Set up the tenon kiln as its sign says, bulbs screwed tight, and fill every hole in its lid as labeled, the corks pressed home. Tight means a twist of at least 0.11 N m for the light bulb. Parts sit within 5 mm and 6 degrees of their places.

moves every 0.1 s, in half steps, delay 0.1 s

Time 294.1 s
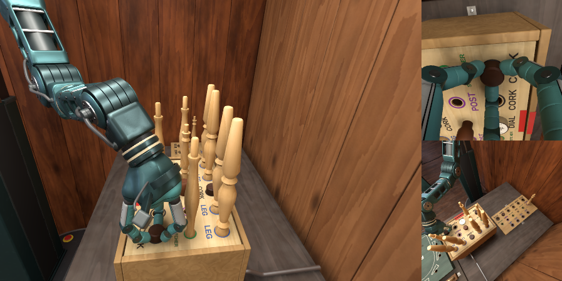C526 R482586323502600499410502543022t500482651i517510651m482510651e418535375

R498524499
R498514499
R501504498
R498498499
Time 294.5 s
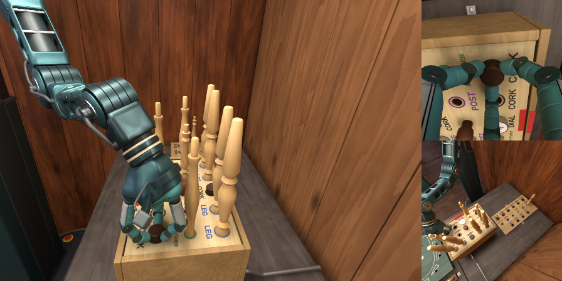C526 R482586323501600500410501543022t500482651i517510651m482510651e418536375

R498496499
hold
hold
hold
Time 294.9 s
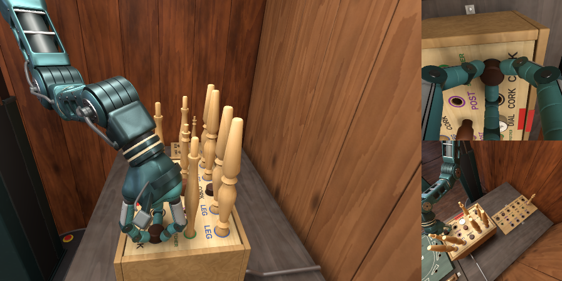C526 R482585323500600500410500543022t500482651i517510652m482510651e418536375

hold
R501498498
R501496498
hold
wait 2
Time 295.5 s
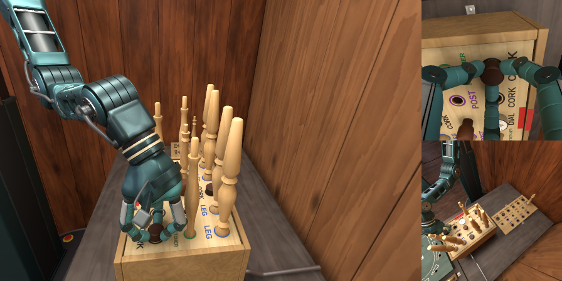C526 R482585322500600500410500543022t500482651i517510652m482510651e418536375

R500498500
R500496500
hold
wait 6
R500490500
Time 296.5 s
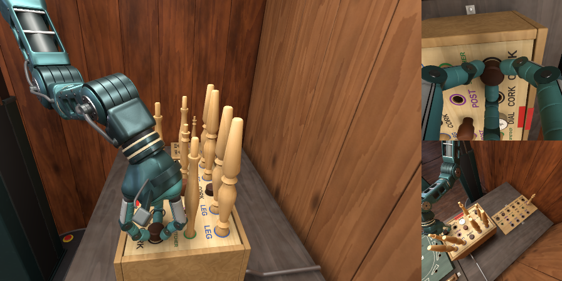C526 R482584323500600500410500543022t500482651i517510652m482510651e418536375

R500480500
R500476500
R500480500
R500488500
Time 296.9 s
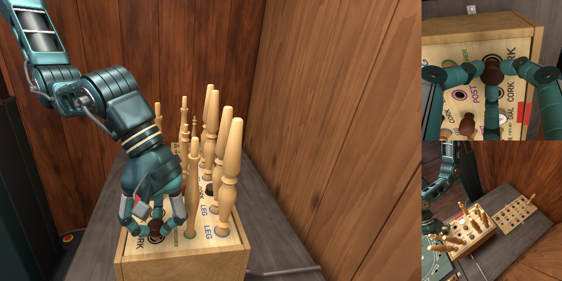C526 R482580322501600500410501543022t500482651i517510652m482510651e418535374

hold
hold
hold
R498506499
R498512499
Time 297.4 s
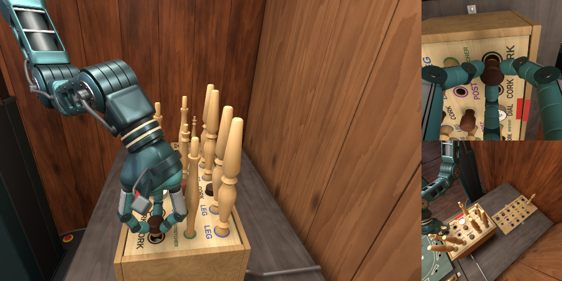C526 R482580322500600500410500543022t500482651i517510652m482510651e418535374

R500518500
R500518500
R500520500
R500520500
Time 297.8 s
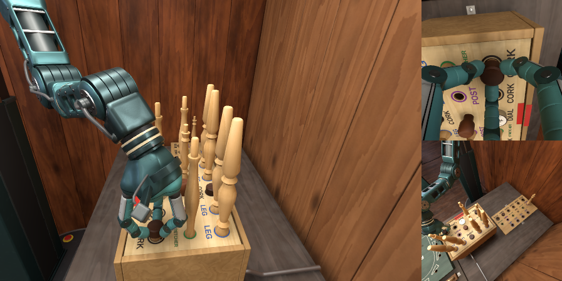C526 R482583322500600500410500543022t500482651i517510652m482510651e418535374

R499524497
R499524497
R499524497
R499530497
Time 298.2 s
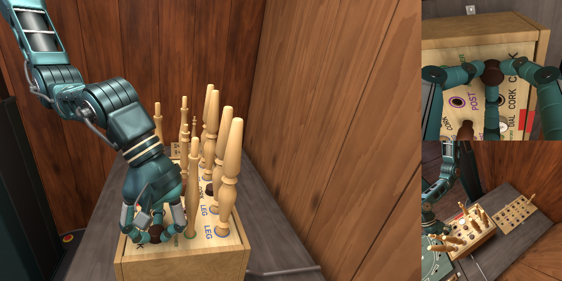C526 R482586322501600500410501543022t500482651i517510651m482510651e418535375

R499532497
R499536497
hold
hold
R499524497
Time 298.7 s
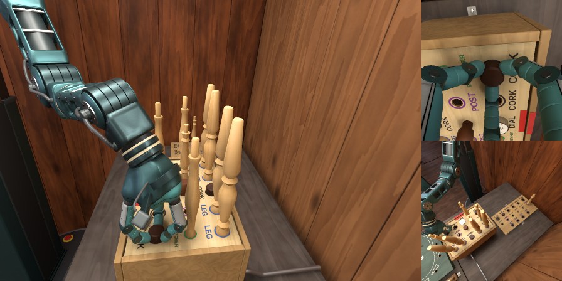C526 R482586322502600499410502543022t500482651i517510651m482510651e418535374

R499514497
R499504497
R499496497
R497496497499500502500
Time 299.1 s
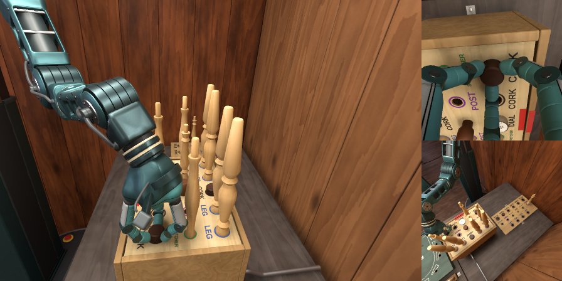C526 R482586322500600500410500543022t500482651i517510652m482510651e418536375

hold
R499496497
hold
hold
R499496497
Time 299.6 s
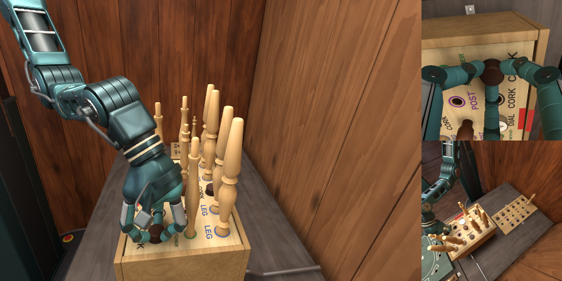C526 R482585322500600500410500543022t500482651i517510652m482510651e418535375

R499494497
hold
hold
hold
R498492499
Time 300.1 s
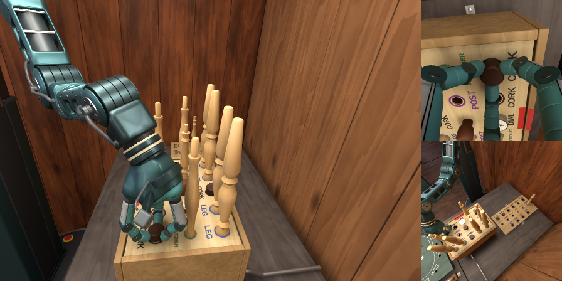C526 R482585322500600500410500543022t500482651i517510652m482510651e418535375

R498486499
R498478499
R498472499
R499468502497500501500
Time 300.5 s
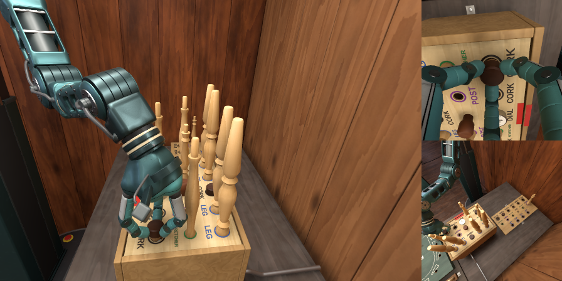C526 R481581322500600500410500543022t500482651i517510652m482510651e418535374

R501470503496500500500
R501476503496500500500
R501484503
R499492502
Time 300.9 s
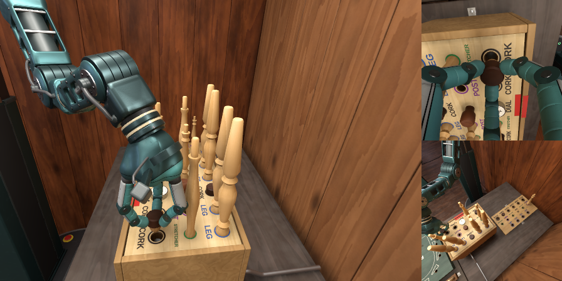C526 R482575323500600497410501543022t500482651i517510652m482510651e419535375

hold
hold
R500500500498500499500
hold
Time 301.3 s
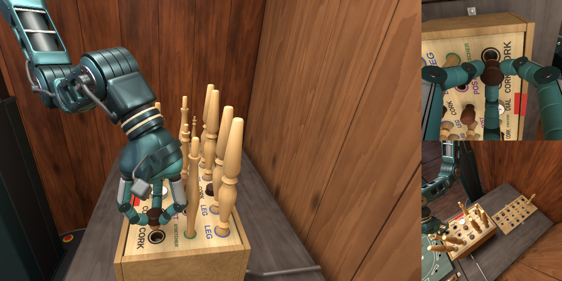C526 R481575323500600497410501543022t500482651i517510652m482510651e418535375

hold
R502508501
R502518501
R500524500
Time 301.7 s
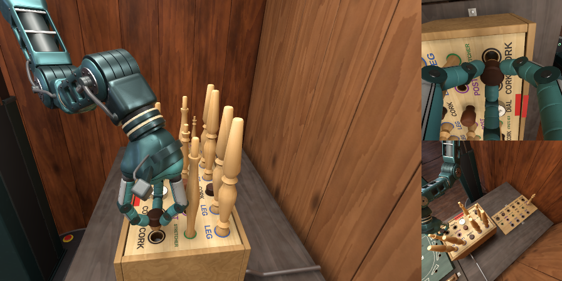C526 R482577323500600496410502543022t500482651i517510652m482510651e418536375

R500524500498500499500
R500522500
R502522501
R500524500
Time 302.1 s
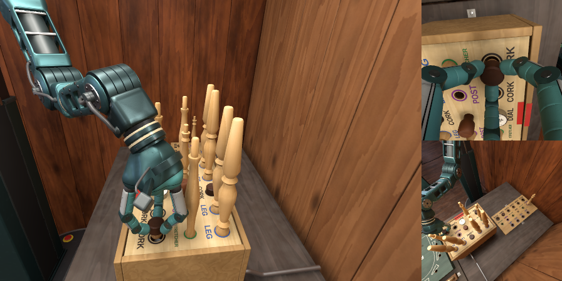C526 R482582323500600496410502543022t500482651i517510652m482510651e418537376

R500526500
R501526498
R501522498
R500524500
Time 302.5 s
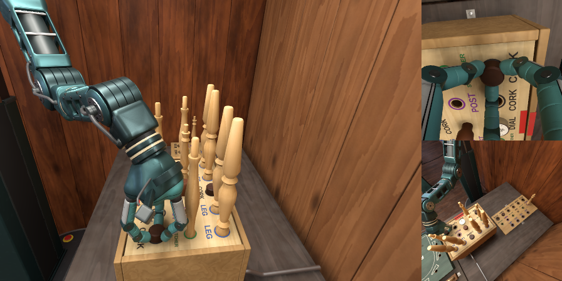C526 R482586323501600495410503543022t500482651i517510652m482510651e417537377

R500530500
R500534500
R498536499
hold
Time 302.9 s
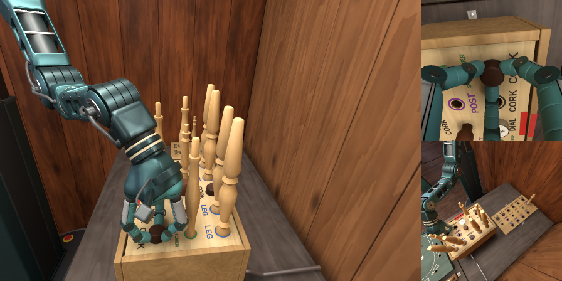C526 R482586323502600495410504543022t500482651i517510651m482510651e417537377

hold
R498522499
R498512499
R498504499
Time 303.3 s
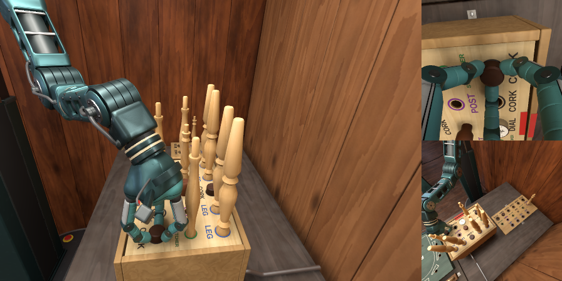C526 R482586323501600495410503543022t500482651i517510651m482510651e417537377

R498496499
R498496499
R498496499
hold
hold
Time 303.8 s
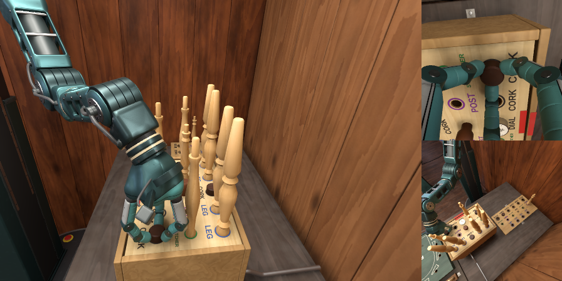C526 R482586323500600496410502543022t500481651i517510652m482510651e417537377

R498494499
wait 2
R498496499t500518491i477487486m523487487
R498500499t500499500i499500500m501500500
Ri501500500m499500500
R499496497t500499500i501500500
R501482498499500502500t500499499i501501499m499500499
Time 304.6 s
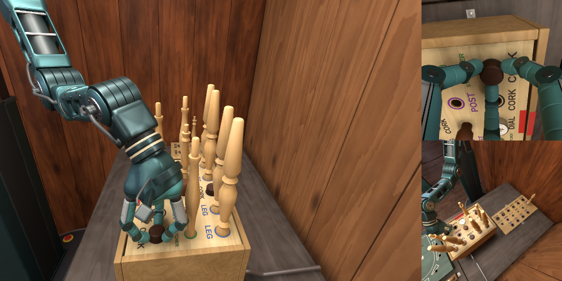C526 R482585323500600496410502543028t500479652i519511653m480512652e417537377

R497468501t500498499i502501499m499500499
R487462505501502498500t500494500i506503500m496502500
R472466515501504498500t500494501
R456478534503502499500
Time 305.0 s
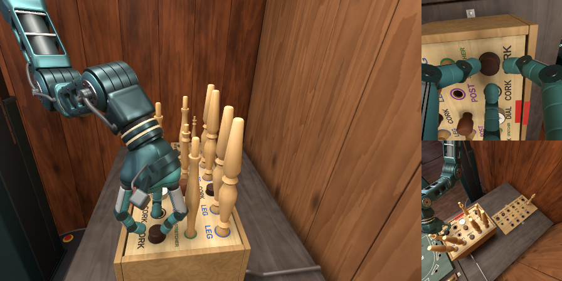C526 R479578324501600495410503544037t500474652i523513652m477513652e416538377

R445488555503498497500
R438498578502492496500t500499500
R435502596501488498500
R435506605503486499500
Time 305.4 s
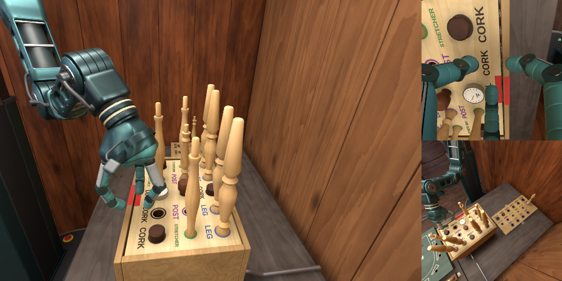C526 R466577339504600496408505540040t500472652i524514652m475514652e404549388

R437508606503486499500
R439508607503484499500
R443508608502482501500
R457508610502480501500
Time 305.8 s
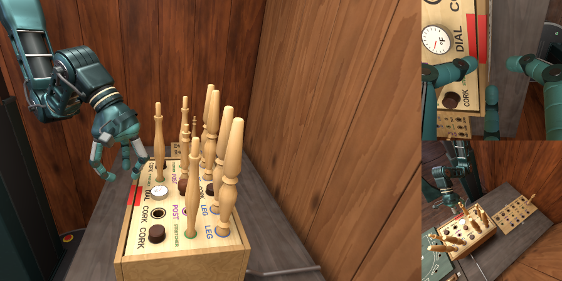C526 R453578362505600497405506529040t500472652i524514652m475514652e389557403

R475508615502478501500
R492510620501474503500
R505512619500472504500
R514518614500472504500
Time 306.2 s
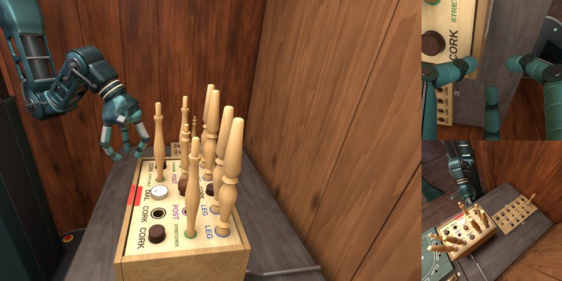C526 R450580388504600497401505511040t500472652i524514652m475514652e379559413

R521528608501472503500
R535546594501472503500
R547562580503474503500
R560572570504478502500
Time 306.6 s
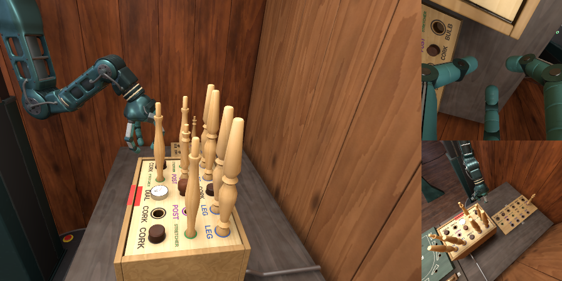C526 R457589408502600498400502490040t500472652i524514652m475514652e379559415

R568578567502480501500
R570580566502482501500
R569580563502484501500
R567580562502484501500
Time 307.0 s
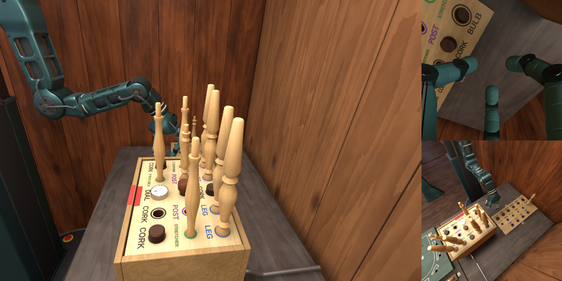C526 R471606423500600499403500477040t500472652i524514652m475514652e389558416

R566580560503486499500
R557576551503488499500
R544570540503490499500t500502500i498499500m502499500
R526560521t500504500i496498500m504498500
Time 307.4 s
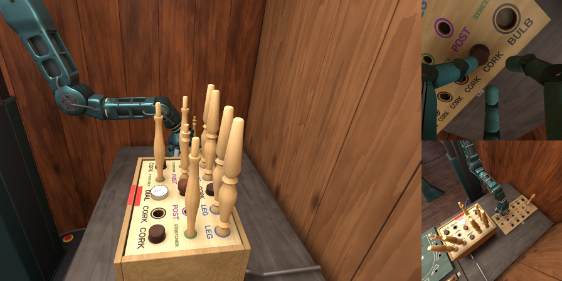C526 R483622434499600499406499467040t500472652i524514652m476514652e402555419

R510546506t500504500
R503528499501500498500t500504500i496498500m504498500
R501516498t500504500i496498500m504498500
Rt500504500i496498500m504498500
